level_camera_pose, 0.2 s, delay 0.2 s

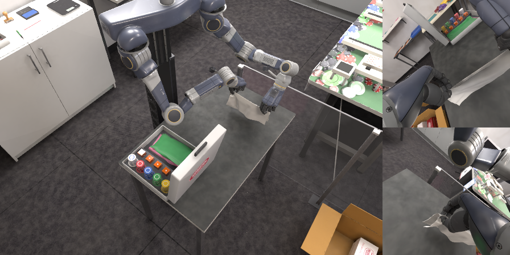R 204 1145 1094, 0 100 0, 65 0 76, 0, tips 16 43 123, 23 56 124, 6 55 124, -10 43 56, -22 42 51. L 353 1145 967, 0 100 0, 65 0 76, 0, tips 16 -41 123, 24 -55 125, 7 -55 125, -10 -43 56, -22 -42 51. Base. Camera 1284, -2 80 60, 100 2 0
R551786524500600500565500576000t500500500i500500500m500500500r500500500l500500500 L588786492500600500565500576000t500500500i500500500m500500500r500500500l500500500 B500500500

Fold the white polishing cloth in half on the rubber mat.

R549788522t502516493i499492497m500493496 L586788490t501483493i497509496m499508495
